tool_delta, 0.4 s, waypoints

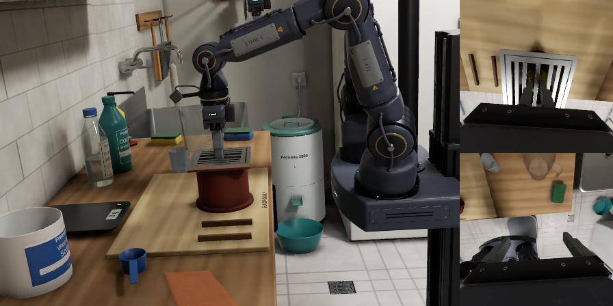R 77 128 1714, 0 100 0, 6 0 100, 110. L -56 355 1220, 0 100 0, 6 0 100, 16. Base. Camera 491, -2 28 96, 100 8 0

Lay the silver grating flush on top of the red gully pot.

R500500500500500500500 L490500443500500500540 B500500500
